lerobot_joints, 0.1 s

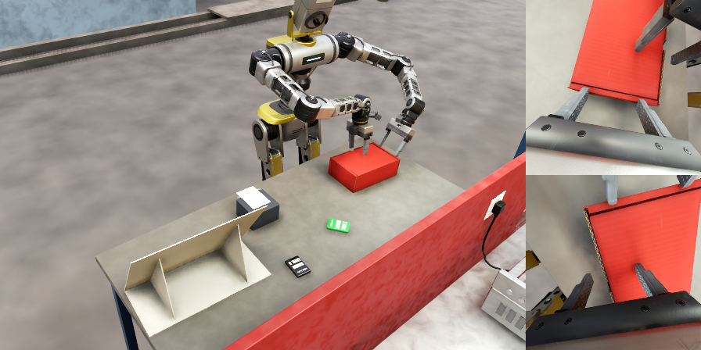R joints 76 1 -99 92 67 -82 6, 370 77 88, 14 0 -99, 99 -3 14, 75. L joints 59 55 -75 94 99 -64 -62, 444 186 92, -1 -51 -86, -100 3 0, 85. Torso joints 463. Base. Camera 1462 -1205 1117, -66 47 -59, 56 83 3
{"right_j1.pos": 75.8, "right_j2.pos": 0.8, "right_j3.pos": -98.9, "right_j4.pos": 91.9, "right_j5.pos": 67.1, "right_j6.pos": -82.5, "right_j7.pos": 6.3, "right_grip.pos": 68, "left_j1.pos": 59.1, "left_j2.pos": 54.6, "left_j3.pos": -75.2, "left_j4.pos": 93.9, "left_j5.pos": 98.8, "left_j6.pos": -63.6, "left_j7.pos": -62.0, "left_grip.pos": 77, "t1.pos": 463.0, "forward.pos": 0.0, "left.pos": 0.0, "turn_left.pos": 0.0}

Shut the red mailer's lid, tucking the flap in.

{"right_j1.pos": 75.9, "right_j2.pos": 0.8, "right_j3.pos": -98.6, "right_j4.pos": 91.7, "right_j5.pos": 67.5, "right_j6.pos": -82.7, "right_j7.pos": 6.1, "right_grip.pos": 68, "left_j1.pos": 58.8, "left_j2.pos": 54.4, "left_j3.pos": -75.7, "left_j4.pos": 93.9, "left_j5.pos": 97.7, "left_j6.pos": -63.1, "left_j7.pos": -61.6, "left_grip.pos": 77, "t1.pos": 462.4, "forward.pos": 0.1, "left.pos": 0.0, "turn_left.pos": 0.0}
